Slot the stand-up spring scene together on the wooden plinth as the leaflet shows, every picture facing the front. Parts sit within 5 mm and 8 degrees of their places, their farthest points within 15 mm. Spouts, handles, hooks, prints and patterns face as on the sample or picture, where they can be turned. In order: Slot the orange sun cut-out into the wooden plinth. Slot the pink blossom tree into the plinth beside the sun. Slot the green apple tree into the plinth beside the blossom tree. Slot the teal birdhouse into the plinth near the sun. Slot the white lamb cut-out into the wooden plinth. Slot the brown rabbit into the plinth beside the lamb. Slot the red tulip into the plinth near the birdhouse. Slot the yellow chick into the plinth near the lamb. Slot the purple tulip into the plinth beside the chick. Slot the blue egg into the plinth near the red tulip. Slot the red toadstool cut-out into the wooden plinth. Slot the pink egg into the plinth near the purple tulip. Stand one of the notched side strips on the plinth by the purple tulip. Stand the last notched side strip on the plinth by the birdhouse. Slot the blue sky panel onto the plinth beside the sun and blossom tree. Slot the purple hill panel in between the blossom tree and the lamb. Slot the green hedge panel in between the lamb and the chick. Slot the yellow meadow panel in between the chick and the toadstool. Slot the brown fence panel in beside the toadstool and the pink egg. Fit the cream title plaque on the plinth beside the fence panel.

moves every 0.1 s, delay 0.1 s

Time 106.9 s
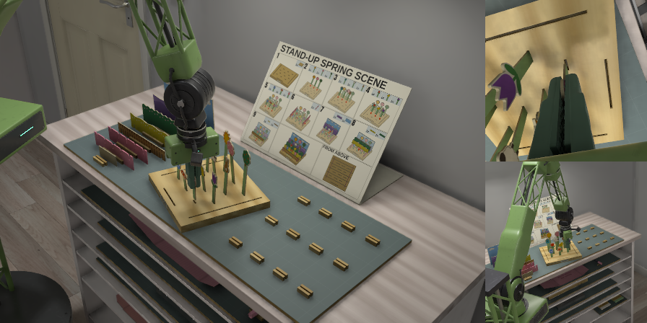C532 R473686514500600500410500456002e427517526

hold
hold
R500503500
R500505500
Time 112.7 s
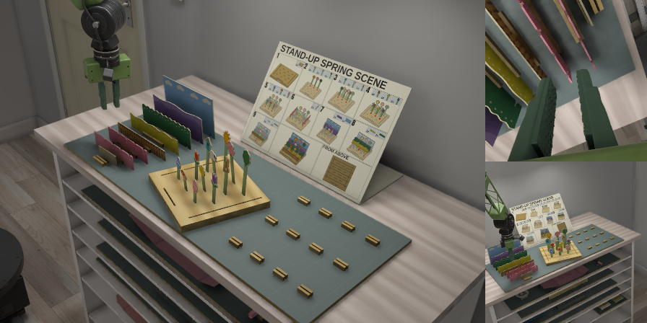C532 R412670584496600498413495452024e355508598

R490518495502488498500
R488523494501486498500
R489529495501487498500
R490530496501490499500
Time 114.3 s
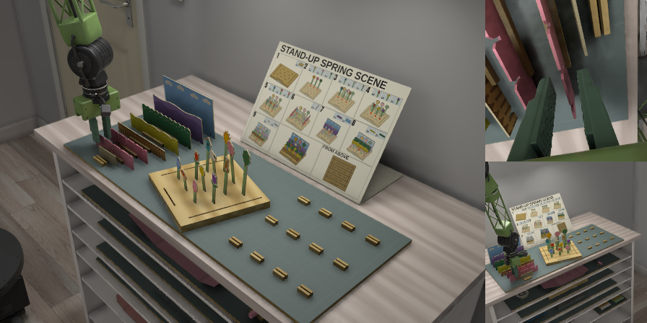C532 R405695581500600500428500431024e369522590

R500505500
hold
R500500500
R500500500500500500476
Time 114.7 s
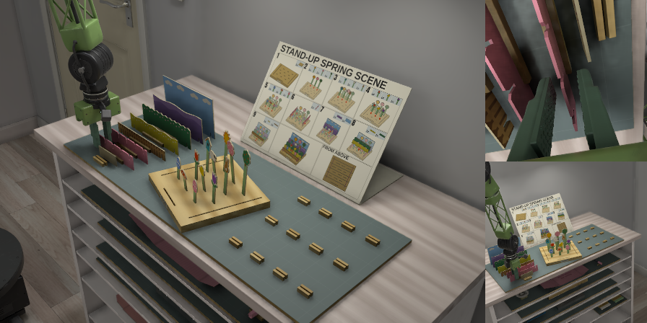C532 R405697581500600499428500431024e371524590

hold
hold
hold
hold
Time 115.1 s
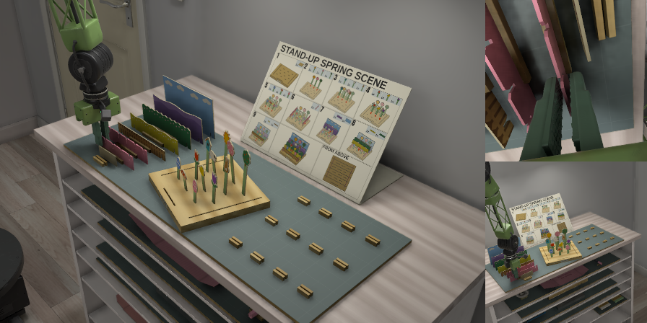C532 R405698581500600499428500431002e371524590

hold
hold
hold
hold
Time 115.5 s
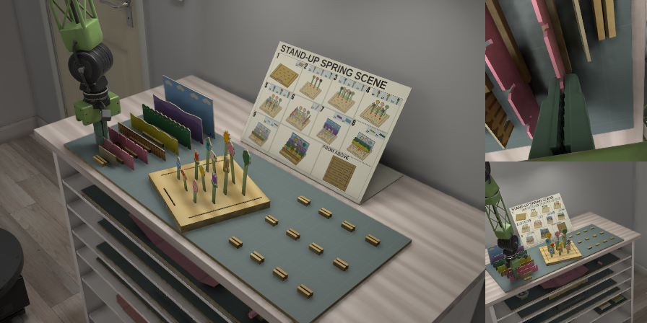C532 R405698581500600499428500431002e371524590

hold
R500490500
R501478499
R505465494
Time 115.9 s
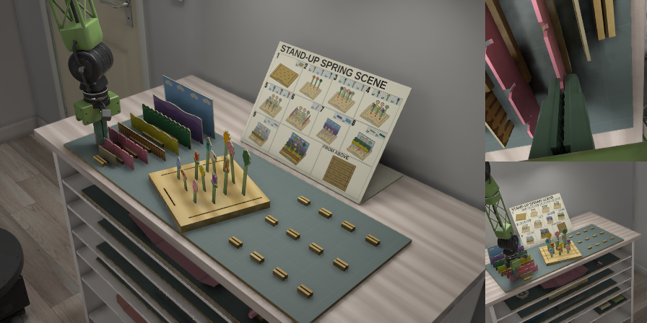C532 R405695581500600499428500431002e368520591

R512458488500499500500
R519459480501496501500
R527463473500491500500
R532470468500486500500
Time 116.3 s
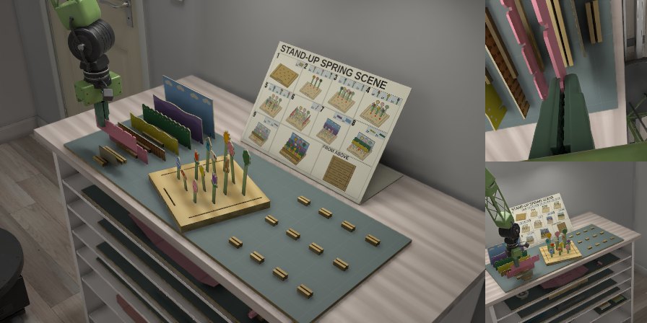C532 R411678574500600500431500428002e358512589

R533473466500483500500
R535477465500481500500
R536480464499480500500
R536481464499480499500
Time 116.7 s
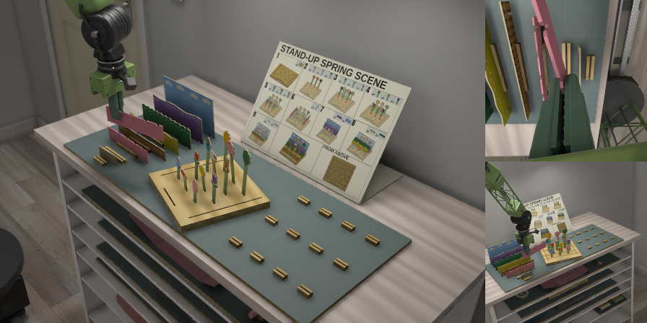C532 R426666559500600500452500412002e358514583

R537482463500479499500
R537484462500479499500
R537486463500479500500
R537486463499479500500
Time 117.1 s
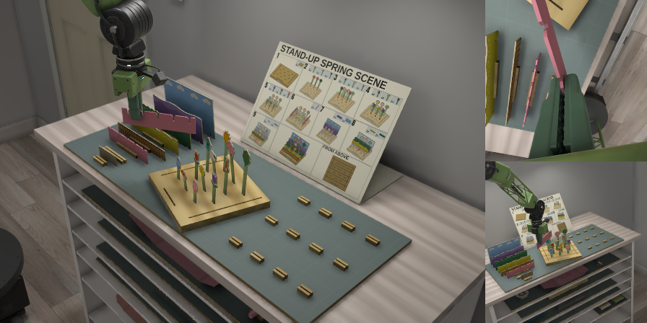C532 R441658543500600500482500402002e362520575

R538487462499479499500
R538488462500479499500
R538490461500478499500
R538493462500478499500
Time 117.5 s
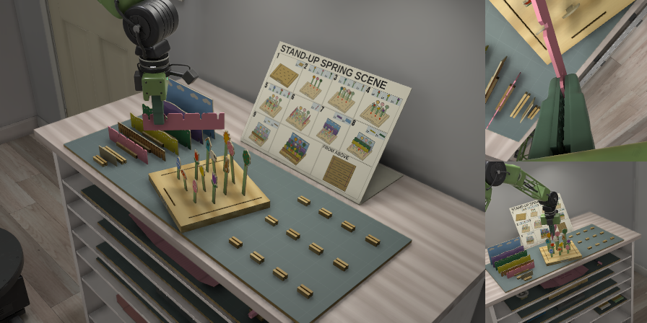C532 R455653528500600500510500400002e367527568

R538496462499480500500
R538502461499484500500
R537511464500488499500
R527526473500493499500
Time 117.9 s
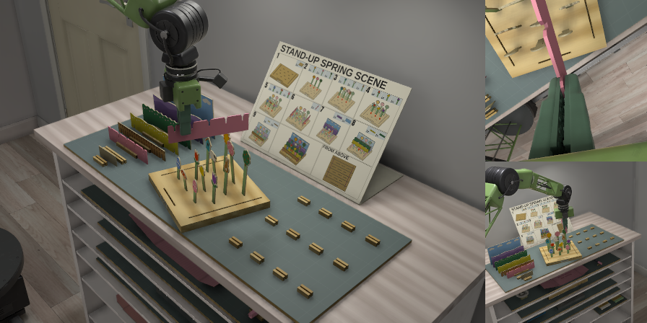C532 R472651511500600500538500408002e377542559

R516540484
R508549493
R502554498
R500554500
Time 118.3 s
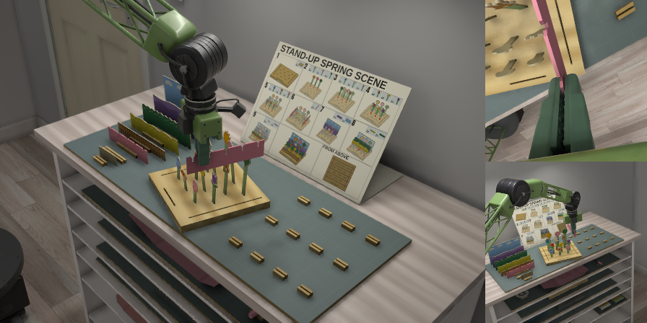C532 R480666503501600500544500410002e385558552

R500550500
R500538500
R499525500
R499511500
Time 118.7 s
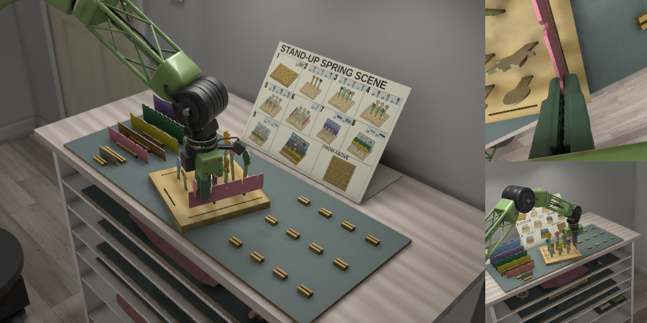C532 R480687503501600500544500410002e390568549

R500503500
hold
hold
R500503500
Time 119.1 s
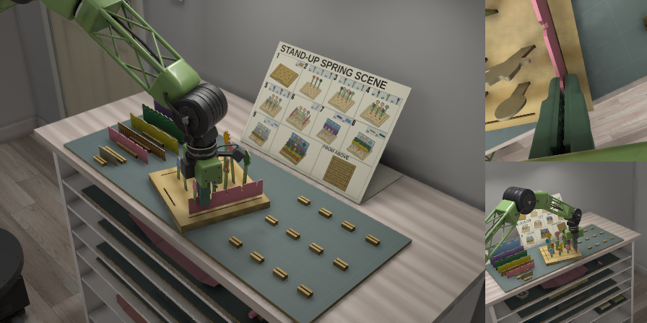C532 R480690503501600500544500410002e390569549

R500505500
R500506500
R500505500
R500505500
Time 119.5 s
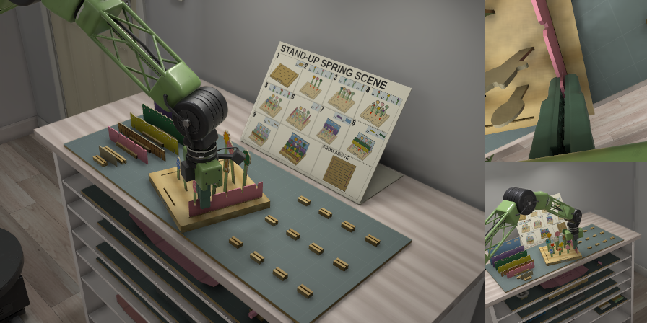C532 R480692503501600500544500410002e391570549

R500506500
R500507500
R500508500
hold
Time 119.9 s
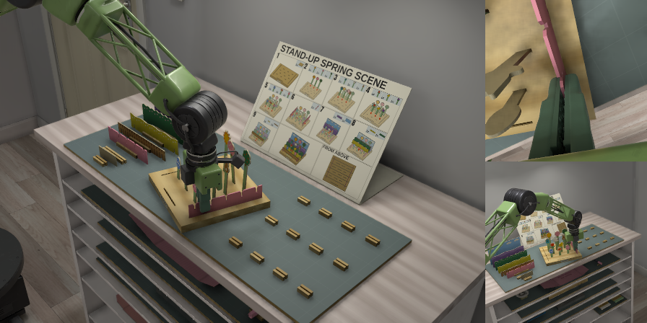C532 R480695503501600500544500410002e392572548

hold
hold
R500500500500500500510
R500500500500500500504
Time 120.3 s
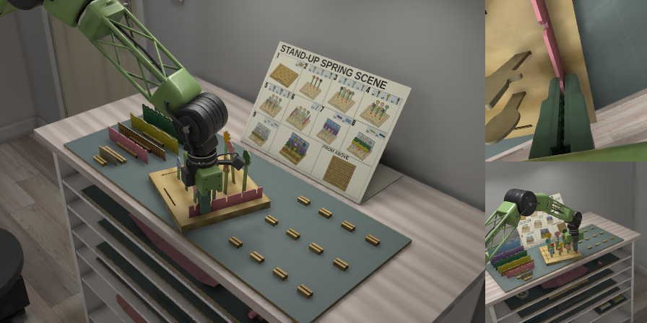C532 R480696503501600500544500410003e392572548

hold
hold
hold
R500494500
